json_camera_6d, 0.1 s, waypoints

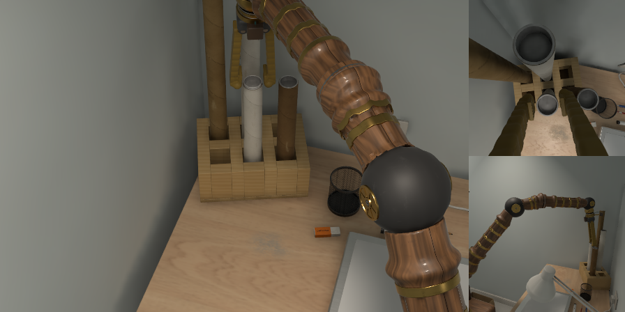R 40 -176 1730, 1 51 86, 100 -5 2, 48. Camera 1521, -2 -67 -74
{"arm": {"position": [0.040, -0.176, 1.730], "rotation": [-0.058, -0.860, 0.508, 0.998, -0.053, 0.023], "gripper": 0.048}}

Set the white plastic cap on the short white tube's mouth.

{"arm": {"position": [0.040, -0.176, 1.729], "rotation": [-0.061, -0.866, 0.497, 0.998, -0.057, 0.024], "gripper": 0.050}}
